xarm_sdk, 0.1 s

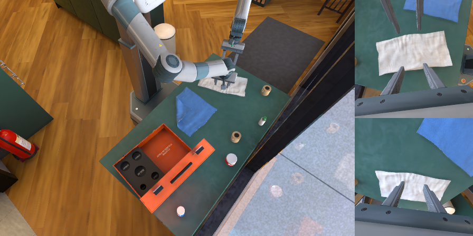R 560 39 72, -13 32 -94, -93 -36 0, 60. L 510 171 72, 12 -32 -94, -93 -36 0, 60. Base. Camera 880 -758 1103, -32 38 -87, 77 63 -1
right.set_servo_cartesian([559.9, 39.0, 72.3, 179.8, 20.3, -68.7])
right.set_gripper_position(401)
left.set_servo_cartesian([509.7, 171.1, 72.1, 179.9, -20.1, -69.0])
left.set_gripper_position(401)
base.move(0.0, 0.0, 0.0)

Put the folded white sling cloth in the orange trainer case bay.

right.set_servo_cartesian([554.3, 52.6, 43.2, 180.0, 23.8, -68.7])
left.set_servo_cartesian([515.0, 155.0, 42.4, 180.0, -23.7, -69.0])
base.move(0.0, 0.1, 0.0)
